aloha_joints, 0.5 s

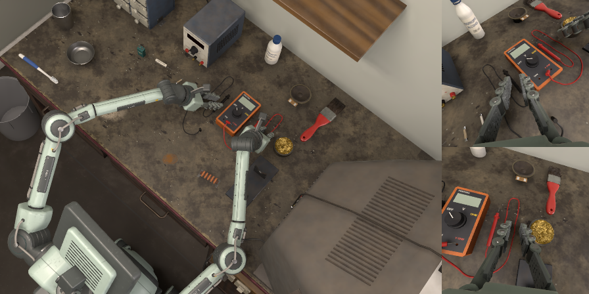R joints 92 11 -69 51 -126 75 36, 850 -79 819, 64 1 -77, 2 -100 0, 20. L joints 123 24 -133 65 -49 36 -4, 819 126 830, 62 -34 -71, -48 -88 0, 20. Torso joints 125. Camera 155 -328 2394, 32 19 -93, 65 -76 7
[2.143, 0.422, -2.317, 1.142, -0.848, 0.623, -0.067, 0.17, 1.614, 0.196, -1.203, 0.882, -2.193, 1.317, 0.626, 0.17, 0.125]

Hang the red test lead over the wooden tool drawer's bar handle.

[2.181, 0.340, -2.454, 1.149, -1.126, 0.593, 0.514, 0.17, 1.613, 0.194, -1.205, 0.881, -2.196, 1.318, 0.633, 0.17, 0.126]
